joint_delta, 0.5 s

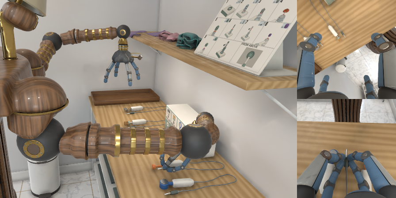R joints 27 89 -104 75 126 -99 10, 622 -111 870, -64 10 -76, 64 62 -46, 17, tips 0 -18 176, 17 0 175, 4 19 176, -19 -4 176. L joints 70 110 -79 97 111 -98 120, 638 451 1148, 0 0 -100, 0 -100 0, 195, tips 0 110 179, 110 0 179, 0 -110 179, -110 0 179. Torso joints 223. Base. Camera 27 -926 1559, 48 81 -34, 87 -49 5

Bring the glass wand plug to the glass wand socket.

R459517507522431483415485t500500500i500500500m496496498r504503498 B500500500
